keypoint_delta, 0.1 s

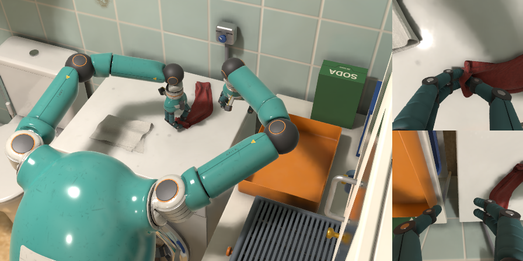R 112 1201 1246, 12 95 29, -93 0 37, 60, tips 0 -39 146, 12 38 147, -12 38 146. L -104 1313 1282, 1 100 0, 76 0 65, 0, tips 0 19 143, 12 2 144, -12 3 144. Base. Camera 2181, -2 72 69, 100 3 0

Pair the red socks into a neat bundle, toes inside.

R500500500t500500500i500500500m500500500 L499486486500500500500500500t500475488i500518489m500518489 B500500500
